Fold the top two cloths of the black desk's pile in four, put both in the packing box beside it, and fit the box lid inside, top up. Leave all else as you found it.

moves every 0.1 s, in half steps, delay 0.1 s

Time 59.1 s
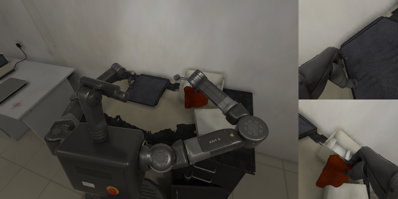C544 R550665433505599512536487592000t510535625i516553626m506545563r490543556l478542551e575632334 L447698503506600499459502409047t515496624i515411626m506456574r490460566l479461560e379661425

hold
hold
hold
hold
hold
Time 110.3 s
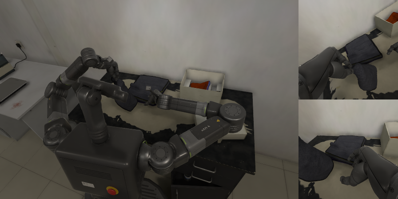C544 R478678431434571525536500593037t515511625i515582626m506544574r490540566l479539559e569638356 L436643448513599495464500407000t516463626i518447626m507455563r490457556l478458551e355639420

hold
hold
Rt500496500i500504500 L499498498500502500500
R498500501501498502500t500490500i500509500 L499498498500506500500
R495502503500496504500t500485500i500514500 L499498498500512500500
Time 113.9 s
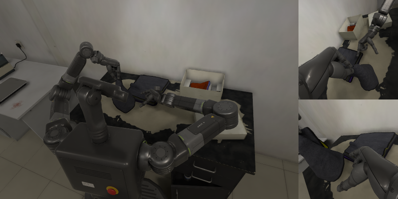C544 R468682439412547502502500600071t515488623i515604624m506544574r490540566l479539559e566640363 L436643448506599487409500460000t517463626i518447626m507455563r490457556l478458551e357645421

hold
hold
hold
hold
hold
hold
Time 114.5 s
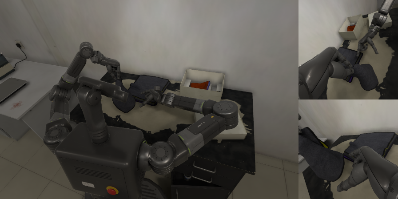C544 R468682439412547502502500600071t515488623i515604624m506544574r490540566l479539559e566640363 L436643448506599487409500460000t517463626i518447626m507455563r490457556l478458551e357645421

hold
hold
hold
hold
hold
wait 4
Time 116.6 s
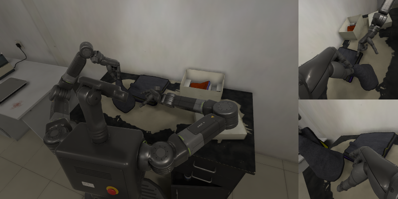C544 R468682439412547502502500600072t515487623i515605624m506543574r490540566l479539559e566640363 L436643448506599487409500460000t517463626i518447626m507455563r490457556l478458551e357645421

Rt502480487i505519488m497565538r495543548l497519540
Rt499483487i505516487m499579521r495575538l492561539
Rt501490491i503511491m500558502r496575514l488583509
Rt498496496m500527494r502548494l493564488
Rt498499498m500511495r503523490l499530482
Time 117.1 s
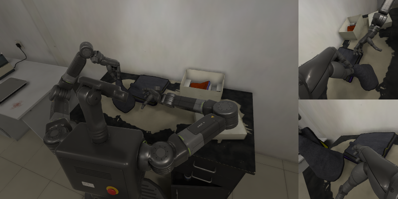C544 R468682439412547502502500600096t515465609i521628609m504620613r485606615l471592605e566640363 L436643448506599487409500460000t517463626i518447626m507455563r490457556l478458551e357645421

Rr502511493l502508492
R494500501500496500500t498500499l501504496
R491502508501492497500t502499499r500503498l499503496
R483504523500486496500t502499499l499502497
R483508539501478493500e410380577
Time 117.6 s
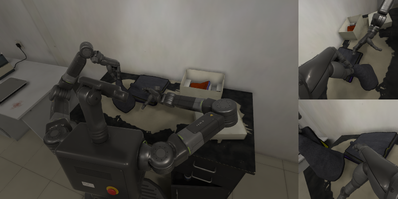C544 R467683439412548500500501600096t513464607i521630607m504630608r487630604l470624585e564637365 L436643448506599487409500460000t517463626i518447626m507455563r490457556l478458551e357645421

R481508552500472488500
R478512554501468486500
R471512551501470486500e397466570
R468512537499474489500e425498554
R465510520499482494500e454516536
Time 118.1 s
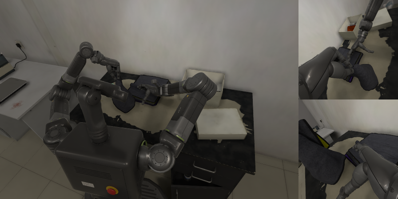C544 R463685449418554483480501598096t515464606i521630607m504631608r487631604l470623586e540615382 L435643448506599487409500460000t517463626i518447626m507455563r490457556l478458551e357645421

R463508503e480520521
R461504492502498499500e497522511
R463504487e506524506
R465504488e506524506
R474504492
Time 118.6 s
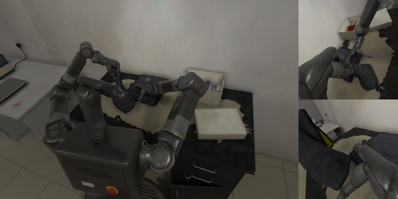C544 R453688452423558474469502595096t515464606i521630607m504631608r487631604l470623586e534619387 L436642448506599487408500460000t517463626i518447626m507455563r490457556l478458551e357645421

R485500495
hold
hold
R501498497
hold
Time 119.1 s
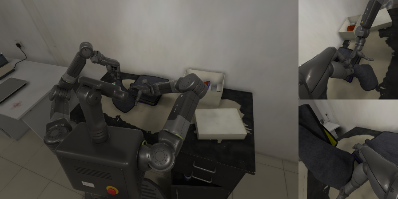C544 R449689451422558474470502595096t515464606i521630607m504631608r487631604l470623586e535621388 L435643448506599487409500460000t517463626i518447626m507455563r490457556l478458551e357645421

hold
hold
hold
hold
R503498498
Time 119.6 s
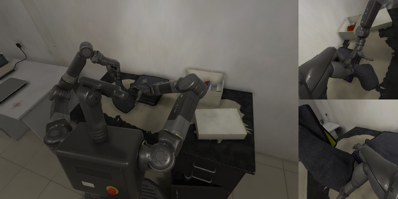C544 R449689451422558474470502595096t515464606i521630607m504631608r487631604l470623586e535621388 L436643448506599487409500460000t517463626i518447626m507455563r490457556l478458551e357645421

hold
hold
hold
hold
hold
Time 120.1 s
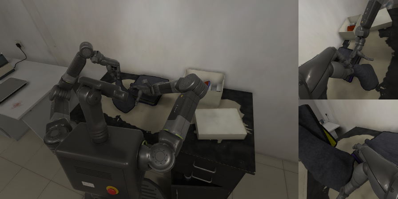C544 R450689451422558474470502595096t515464606i521630607m504631608r487631604l470623586e535621388 L436643448506599487409500460000t517463626i518447626m507455563r490457556l478458551e357645421

hold
hold
hold
hold
hold
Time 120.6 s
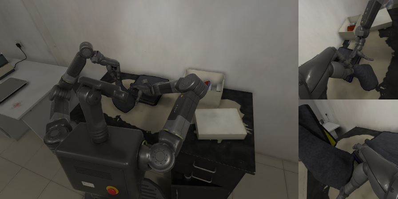C544 R450689451422558474470502595096t515464606i521630607m504631608r487631604l470623586e535621388 L436643448506599487409500460000t517463626i518447626m507455563r490457556l478458551e357645421

hold
hold
hold
hold
hold
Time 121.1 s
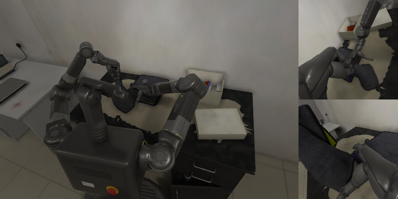C544 R450689451422558474470502595096t515464606i521630607m504631608r487631604l470623586e535621388 L436643448506599487409500460000t517463626i518447626m507455563r490457556l478458551e357645421

hold
hold
hold
hold
hold
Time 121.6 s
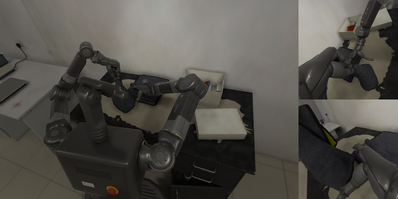C544 R450689451422558474470502595096t515464606i521630607m504631608r487631604l470623586e535621388 L436643448506599487409500460000t517463626i518447626m507455563r490457556l478458551e357645421

R489496493t500504504i500494505m500495504r500496504l502495505
R480496489t500510508i500488509m500490508r500491508l502491510
R480498489t500512510i500486511m500487510r500488510l502488511
R490498494t500510507i500486509m500488509r500488509l500488509
R496498498t500507505i500487508m500488508r500487508l500489508
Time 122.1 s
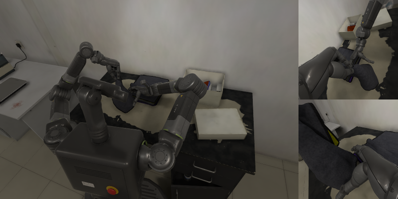C544 R447689450422558474470502595096t515472613i521620616m504622616r487623611l472614595e534621388 L435643448506599487409500460000t517463626i518447626m507455563r490457556l478458551e357645421

Rt500505503i500487507m500488507r500487507l500490506
Rt500504503i500488505m500487505r500488505l500492505
Rt500505502i500488502m500488502r500489503l500493504
Rt500508504i500491501m500489501r500490501l500496502
Rt500510504i500489500m500488500r500488500l501495502
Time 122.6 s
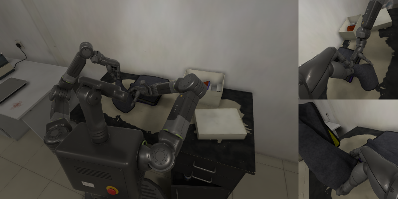C544 R446689450422558474470502595096t515481620i521600626m504603625r487604621l472599605e534621388 L435643448506599487409500460000t517463626i518447626m507455563r490457556l478458551e357645421

Rt500511504i500488500m500488500r500488500l501492503
Rt500511502m500489500r500488500
Ri500496500m500495500r500495500l500493502
Rt500510500i500498500m500496500r500496500
Rt500512500
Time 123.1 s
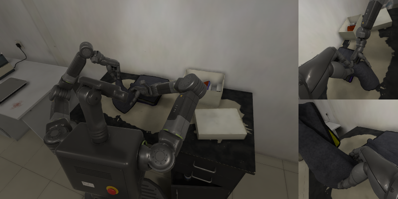C544 R446689450422558474470502595074t515496624i521585625m504586626r488587622l473589609e534621388 L435643448506599487409500460000t517463626i518447626m507455563r490457556l478458551e357645421

Rt500501500m500499500r500496500l500497500
Rt500504501i500495500m500496500r500492500l500493500
Rt500508500i500492499m500494499r500491500l500492500
Rt501512500i500492499
Ri500494500m500496500l500497500
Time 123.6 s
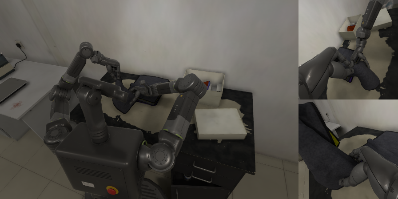C544 R446689450422558474470502595060t515506625i521580625m504582625r488579622l472580609e534621388 L435643448506599487409500460000t517463626i518447626m507455563r490457556l478458551e357645421

Rt500507499i500494500m500495500r500494500l500495500
Rt500503499i500495500m500494500r500493500l500493500
Ri500495500m500494500r500492500l500493500
Rm500495500r500494500l500494500
Ri500498500r500495500l500495500
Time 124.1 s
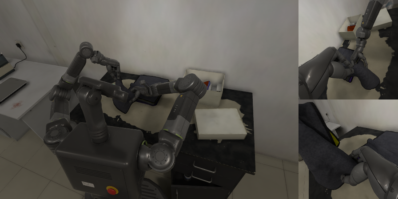C544 R446689450422558474470502595041t516516624i521571625m504574625r488570622l472572609e534621388 L435643448506599487409500460000t517463626i518447626m507455563r490457556l478458551e357645421

Ri500498500m500497500r500496500l500496500
Rl500497500
Rm500498500r500498500
Ri500499500r500498500l500498500
Rm500499500
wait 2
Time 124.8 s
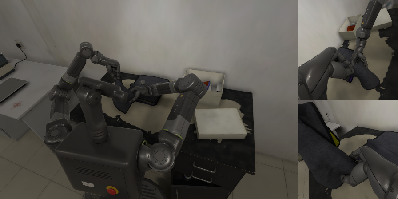C544 R446689450422558474470502595036t516516624i521567625m504568625r488563622l472565609e534621388 L435643448506599487409500460000t517463626i518447626m507455563r490457556l478458551e357645421

Ri500499500m500499500
Rt500505500i500497500m500498500l500499500
Rt500509500i500495500m500497500r500499500
Rt500512499i500494499m500496500
Rt500511499i500494499m500496500r500497500l501498500
Rt500508499i500494499m500495500r500496500l501496500
Rt500506499i500495499m500495499r500495500l500495500
Rt500505499i500495499m500495499r500495500l500495500
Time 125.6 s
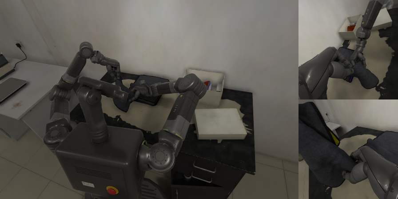C544 R446689450422558474470502595016t516530623i521559624m504563625r488560622l473562609e534621388 L435643448506599487409500460000t517463626i518447626m507455563r490457556l478458551e357645421

Rt500504499m500496499r500496500l500496500
Rt500503500i500497500m500497500r500497500l500497500
Rt500503500i500497500m500498500r500498500l500497500
Rt500503500i500497500m500498500r500498500
Rt500504499i500496500m500497500r500497500l500497500
Rt500504499i500496499m500497500r500497500l500497500
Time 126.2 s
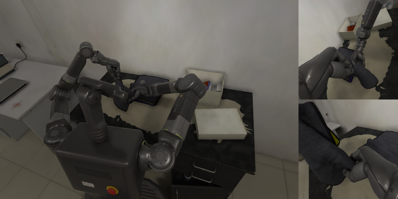C544 R446689450422558474470502595005t516535623i521554624m504556624r488553622l472555610e534621388 L435643448506599487409500460000t517463626i518447626m507455563r490457556l478458551e357645421

Rt500505499i500495499m500497500r500497500
Rt500506499i500495499m500497500r500497500l500498500
Rl500498500
Rt500507498i500494498m500497499r500498500l500498500
Rt500508498i499493498m500497499r500498500l501497500
Rm500497499
hold
Rt500509497i500493498m500497499
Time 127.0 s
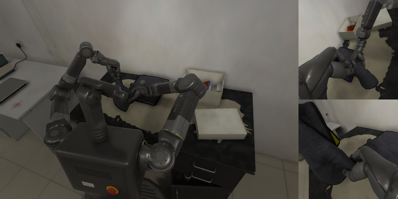C544 R446689450422558474470502595003t516534624i521552625m504552625r488548622l472549610e534621388 L435643448506599487409500460000t517463626i518447626m507455563r490457556l478458551e357645421

hold
Rt500510497m500497499
Rm500497499
hold
R501498497500502500500i499493498m500497499
R502498496502506499500 L501498497500498500500
R504498495503510498500t500511497 L499500498500494500500
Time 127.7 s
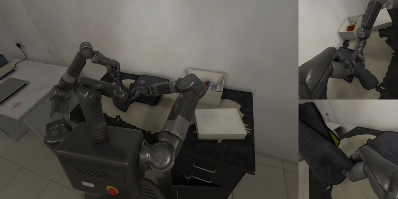C544 R446689450422558474470502595002t516534624i521551626m504551625r488547622l473549610e534621388 L435643448506599487409500460000t517463626i518447626m507455563r490457556l478458551e357645421

R506498494505518497500i499493497m501497499 L500502500502490499500
R508500493508524498500t501512497m501496499 L500504500502486499500
R509500492508530498500 L501504502500484500500e488498495
R511500491509530495500i500492497 L501506502500482500500
R511500491508530493500 L501506502500482500500
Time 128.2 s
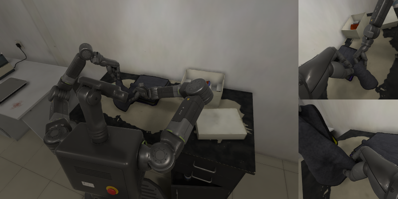C544 R448689449421560489486498599002t515534624i520551626m504550625r488547622l473549610e543628385 L435644449507599488412501452000t517463626i518447626m507455563r490457556l478458551e355646420

R514500492507530492500t501512497 L499508503499480498500
R518502492505530488500 L499510505499478498500
R523502492504528486500i499491497 L500514504499476498500
R526502490502526483500m500495498 L500516504500476500500
R528500489501524481500e499482498 L499516505502474499500
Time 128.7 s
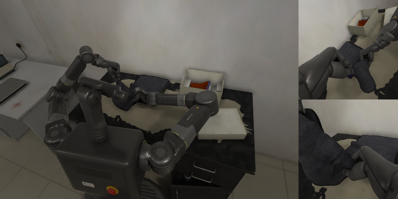C544 R452690449426566512510493599002t516535624i522552626m504551626r488547622l473549610e551641380 L435647450510599488422501437000t517463626i518447626m507455563r490457556l478458551e353646419

R531496489499522478500t501513496i499490496m500494497 L498516508502474499500
R533494488496520477500 L498518508501472497500
R534494487492518474500 L499522507499472498500
R533490488491516473500 L500522509499472498500
R533486490490514471500 L500520509500474500500
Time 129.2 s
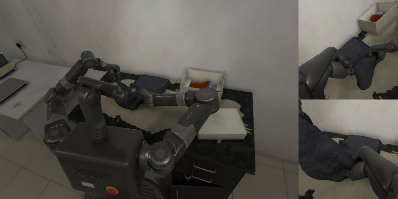C544 R460690447442578523527492596001t516535624i522551626m504550626r488547622l473549610e550634380 L435652452514599491438502421000t516463626i518447626m507455563r490457556l478458551e351648418

R533482488489512472500 L499520507500474500500
R531478489487510473500e479442500 L499520507500476500500
R529476490487508473500e474436499 L499520507499478498500
R528474493486506471500e472440500 L499520510499480498500
R525468495486504471500 L499518510502484499500
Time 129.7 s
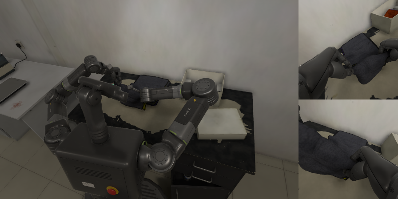C544 R469687445464591519534494594001t516535624i522551626m504550626r488547622l473549610e546621380 L435657455516599494456501410000t516463626i518447626m507455563r490457556l478458551e351650418

R522470494484504472500 L499524507500490500500
R519466496484504472500 L500522509500494500500
R516464496485502474500 L500518509
R513468495486500476500 L499516507
R511476496490500483500 L500510504
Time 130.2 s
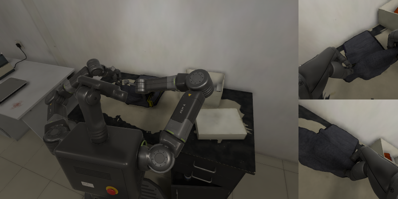C544 R475680443487599508536497593001t515535624i522551626m504550626r488547622l473549610e539609380 L435663458517598495464502407000t516463626i518447626m507455563r490457556l478458551e350652417

R507484496493502488500 L501506502
hold
hold
hold
hold
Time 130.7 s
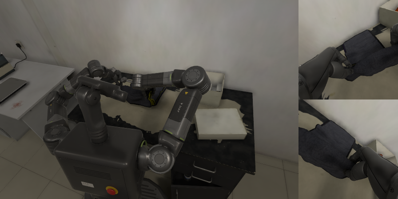C544 R476677443496600503537499593001t515535624i522551626m504550626r488547622l473549610e536606380 L435665459517598495464502407000t516463626i518447626m507455563r490457556l478458551e350653417

hold
hold
hold
hold
hold
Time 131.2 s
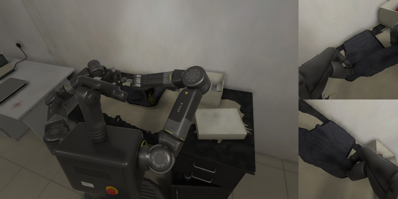C544 R476677443496600503537499593001t515535624i522551626m504550626r488547622l473549610e536606380 L435665459517598495464502407000t516463626i518447626m507455563r490457556l478458551e350653417

hold
hold
hold
hold
hold
